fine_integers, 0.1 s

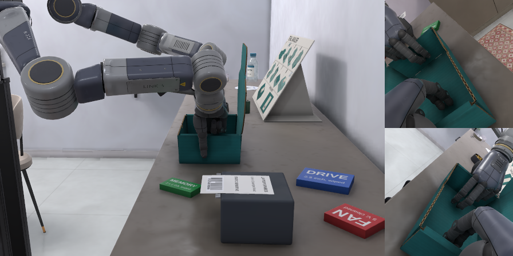R 535 -171 36, 0 6 -100, -1 100 6, 14, tips 14 27 126, 23 55 124, 6 57 124, -10 42 52, -21 41 53. L 532 11 18, 0 2 -100, -1 100 2, 68, tips 15 -6 125, 24 -87 125, 6 -90 125, -10 -40 66, -21 -39 59. Base. Camera 590 -1120 342, -8 96 -26, 100 8 -1
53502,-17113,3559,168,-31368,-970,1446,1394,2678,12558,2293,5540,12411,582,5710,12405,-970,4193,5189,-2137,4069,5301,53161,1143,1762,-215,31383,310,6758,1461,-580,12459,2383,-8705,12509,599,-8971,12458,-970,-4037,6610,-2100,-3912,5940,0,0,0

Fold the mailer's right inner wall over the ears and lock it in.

52935,-17544,607,-10,-30782,-1040,0,1560,3933,12275,2294,5579,12400,630,5669,12404,-1015,4250,5782,-2077,4074,5319,53190,1252,774,-152,31503,730,6719,1468,-590,12461,2420,-8683,12526,699,-8871,12659,-996,-4044,6547,-2161,-3903,5967,16,-22,-1
